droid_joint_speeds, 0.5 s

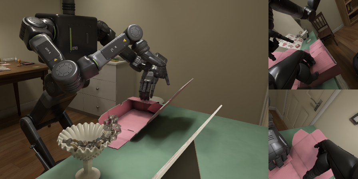R joints 62 15 -50 99 38 -92 33, 519 -5 982, 0 0 -100, 91 42 0, 71, tips 15 -12 123, 15 104 124, 6 44 75, -10 40 66, -21 39 60. L joints 39 38 -42 102 86 -68 -46, 424 85 868, 2 -21 -98, -8 97 -22, 28, tips 16 -27 123, 21 -70 125, 4 -70 125, -12 -66 122, -27 -68 109. Torso joints 297. Base. Camera 883 -808 1209, -48 83 -29, 86 51 3

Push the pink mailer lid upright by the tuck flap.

[0.37, -0.36, 0.06, -1.18, 0.04, 0.47, -0.48, 0.27, 0.000, 0.000, 0.000, 0.000, 0.002, -0.002, 0.000, 0.000, 0.000, 0.000, 0.000, 0.000, 0.000, 0.000, 0.000, 0.00, 0.00, 0.00, 0.00, 0.00, 0.00, 0.00, 0.64, 0.000, 0.000, 0.000, 0.000, -0.003, 0.000, 0.000, 0.000, 0.000, 0.000, 0.000, 0.000, 0.000, 0.000, 0.000, 0.000, 0.000, 0.000, 0.000]
